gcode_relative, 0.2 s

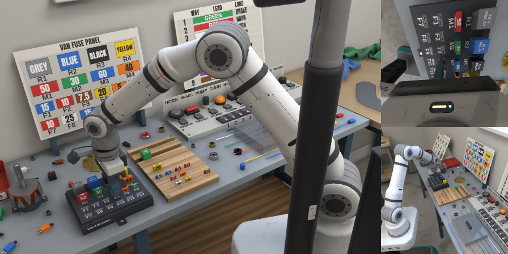R 320 501 57, 0 0 -100, 94 34 0, 4. Camera -521 417 725, 85 -14 -50, -20 -98 -5

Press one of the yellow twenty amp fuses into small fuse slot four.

G91 G1 X0.2 Y-0.5 Z-4.7 A0.0 B0.0 C0.0 S0.2
